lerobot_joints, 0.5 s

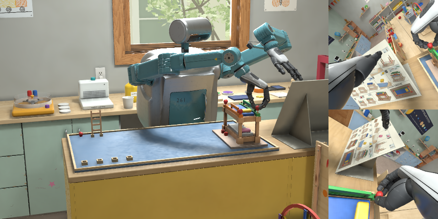R joints 121 -1 -96 42 109 -61 -5, 676 53 168, 0 0 -100, 67 75 0, 11, tips 15 34 124, 23 61 125, 6 60 125. L joints 139 44 -98 100 83 -88 68, 579 223 240, 0 0 -100, -97 -23 0, 30, tips 55 -104 75, 27 -143 97, 4 -153 102. Torso joints 176. Base. Camera 2159 -974 591, -89 38 -24, 39 92 -1
{"right_j1.pos": 121.3, "right_j2.pos": -1.2, "right_j3.pos": -95.9, "right_j4.pos": 42.4, "right_j5.pos": 108.7, "right_j6.pos": -61.0, "right_j7.pos": -5.0, "right_grip.pos": 11, "right_thumb_x.pos": 15.3, "right_thumb_y.pos": 34.2, "right_thumb_z.pos": 123.8, "right_index_x.pos": 23.5, "right_index_y.pos": 60.6, "right_index_z.pos": 124.8, "right_middle_x.pos": 6.4, "right_middle_y.pos": 59.8, "right_middle_z.pos": 125.0, "left_j1.pos": 139.4, "left_j2.pos": 43.7, "left_j3.pos": -97.6, "left_j4.pos": 100.2, "left_j5.pos": 82.9, "left_j6.pos": -88.5, "left_j7.pos": 67.8, "left_grip.pos": 31, "left_thumb_x.pos": 55.1, "left_thumb_y.pos": -103.7, "left_thumb_z.pos": 74.6, "left_index_x.pos": 26.8, "left_index_y.pos": -143.1, "left_index_z.pos": 97.1, "left_middle_x.pos": 4.5, "left_middle_y.pos": -153.3, "left_middle_z.pos": 102.0, "t1.pos": 176.4, "forward.pos": 0.0, "left.pos": 0.0, "turn_left.pos": 0.0}

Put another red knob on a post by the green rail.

{"right_j1.pos": 120.4, "right_j2.pos": -1.3, "right_j3.pos": -96.0, "right_j4.pos": 42.5, "right_j5.pos": 108.2, "right_j6.pos": -60.7, "right_j7.pos": -4.9, "right_grip.pos": 0, "right_thumb_x.pos": 16.0, "right_thumb_y.pos": 42.7, "right_thumb_z.pos": 121.4, "right_index_x.pos": 22.7, "right_index_y.pos": 56.0, "right_index_z.pos": 123.4, "right_middle_x.pos": 6.1, "right_middle_y.pos": 55.6, "right_middle_z.pos": 123.5, "left_j1.pos": 139.4, "left_j2.pos": 43.7, "left_j3.pos": -97.6, "left_j4.pos": 100.1, "left_j5.pos": 82.9, "left_j6.pos": -88.5, "left_j7.pos": 67.8, "left_grip.pos": 30, "left_thumb_x.pos": 55.1, "left_thumb_y.pos": -103.6, "left_thumb_z.pos": 74.7, "left_index_x.pos": 26.8, "left_index_y.pos": -143.1, "left_index_z.pos": 97.7, "left_middle_x.pos": 4.7, "left_middle_y.pos": -152.9, "left_middle_z.pos": 101.4, "t1.pos": 176.4, "forward.pos": -0.1, "left.pos": -0.1, "turn_left.pos": 0.0}
